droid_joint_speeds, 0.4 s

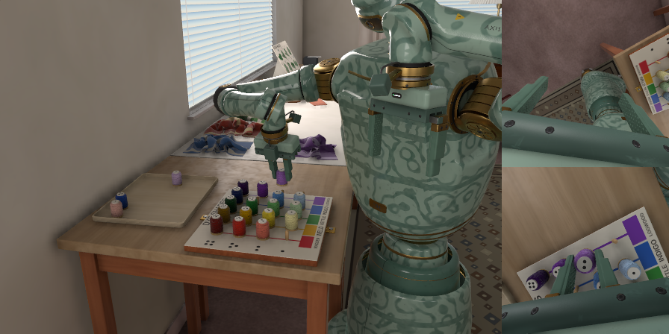R joints 90 45 -79 136 -133 134 13, 331 -188 84, -25 -15 -96, -49 87 0, 29. L joints 148 62 -104 123 163 -124 105, 406 271 276, 0 0 -100, 0 -100 0, 110. Torso joints 189. Base. Camera 968 746 524, -47 -81 -35, -86 51 -3

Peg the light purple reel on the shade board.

[-0.04, 0.00, -0.03, -0.02, -0.03, -0.04, 0.01, 0.78, 0.00, 0.00, 0.00, 0.00, 0.00, 0.00, 0.00, 0.00, 0.000, 0.000, 0.000, 0.000]
